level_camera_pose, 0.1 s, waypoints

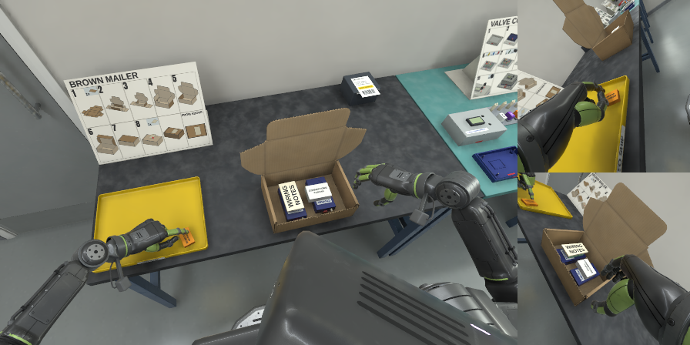R 296 688 375, -17 98 12, -69 -20 69, 56, tips 15 11 125, 21 82 126, 4 82 125, -13 82 121, -27 85 109. L -280 821 282, 19 97 17, -73 25 -63, 0, tips 33 -78 94, 28 -107 122, 5 -40 64, -10 -37 59, -22 -38 54. Base. Camera 848, -1 84 54, 100 1 0
R574672344483598512431480569056t500500500i500500500m500500500r500500500l500500500 L430705320519597517427525437000t500500500i500500500m500500500r500500500l500500500 B500500500

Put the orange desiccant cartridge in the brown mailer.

R574672344482598512430479568055t500499500m500499500l500501500 L441693326500600500415500447000i500498499
